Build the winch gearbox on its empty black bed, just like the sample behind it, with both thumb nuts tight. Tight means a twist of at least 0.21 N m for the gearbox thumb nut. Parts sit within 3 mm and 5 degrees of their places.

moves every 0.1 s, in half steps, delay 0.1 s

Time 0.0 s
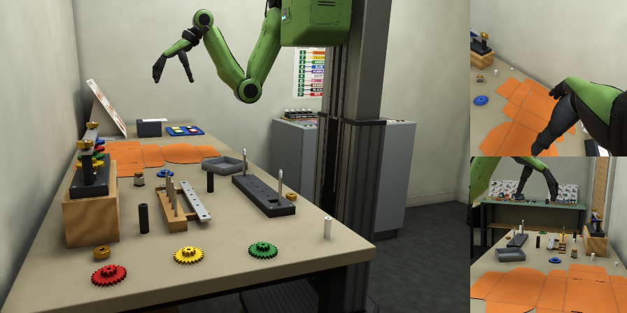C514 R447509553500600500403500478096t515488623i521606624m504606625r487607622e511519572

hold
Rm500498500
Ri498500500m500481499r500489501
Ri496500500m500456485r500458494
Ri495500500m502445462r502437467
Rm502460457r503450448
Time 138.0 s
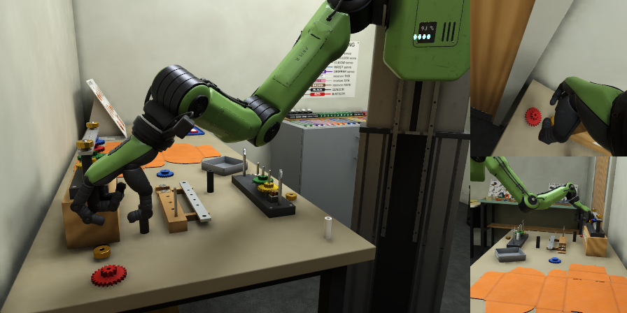C514 R455560370500600501402500478019t517523606i517570608m507544575r490540566e512529440

R480554498498496501500
R489530500
hold
hold
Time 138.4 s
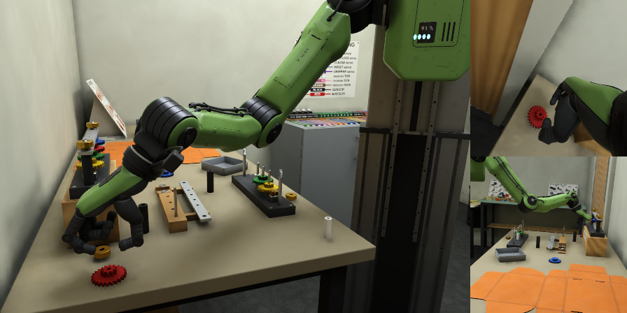C514 R451570370500600500403500476019t517523606i517570608m507544575r490540566e513529440

R500498500
R499502498500498500500
R500518494500494500500
R500534489500490500500
R500540494500490500500
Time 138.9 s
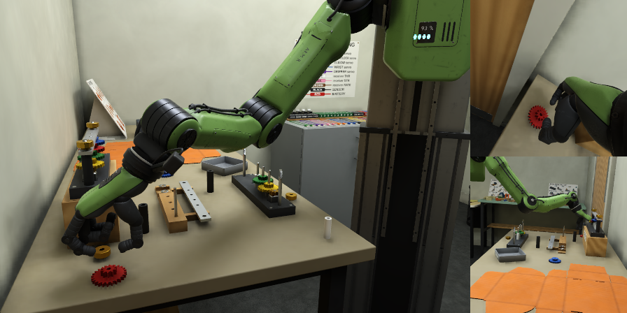C514 R451571369500600500403500474019t517523606i517570608m507544575r490540566e513529440

R499534498500492500500
R500522500
hold
hold
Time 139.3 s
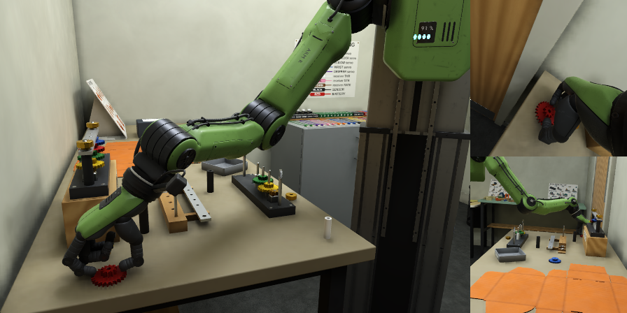C514 R451579369500600500405500469019t517523606i517570608m507544575r490540566e515530439

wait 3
R499500503
hold
R499500503500500500500
hold
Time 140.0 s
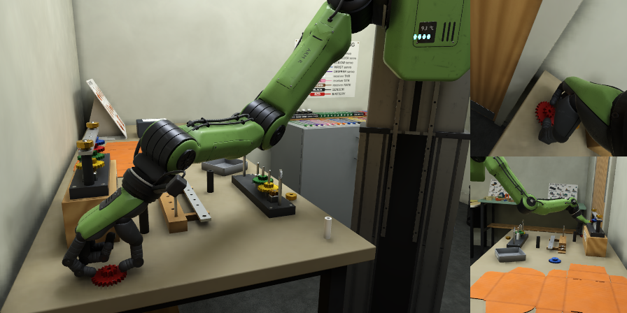C514 R451579369500600500405500469018t517523606i517570608m507544575r490540566e515530439

hold
Rt500504500i500496500
Rt501505500i501495500
Ri501495500
Rt500498500i501495500
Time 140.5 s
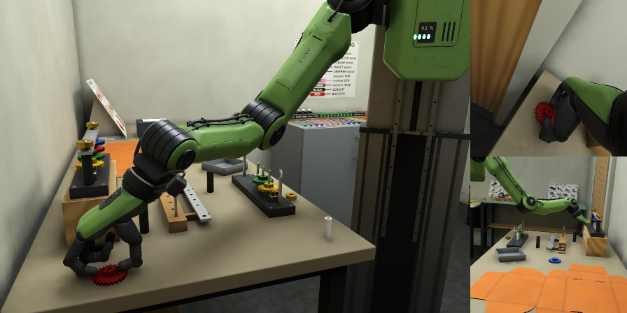C514 R451579369500600500405500469014t517526606i517567608m507544575r490540566e515530439

Ri500495500
Ri500495500
Ri501495500
Ri501495500
